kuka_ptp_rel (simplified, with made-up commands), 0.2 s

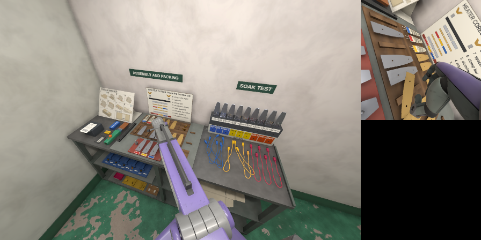R joints 20 86 104 -22 -53 14, 675 -284 885, -13 -20 -97, 86 -51 -1, 19, tips 16 21 105, 17 74 105, 6 36 87, -9 32 79, -18 32 70. Torso joints 626. Base. Camera 21 113 1618, 59 -52 -62, -66 -75 0

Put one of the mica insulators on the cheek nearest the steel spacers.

PTP_REL {A1 -1.90, A2 -0.42, A3 12.6, A4 -7.32, A5 -5.11, A6 9.78}
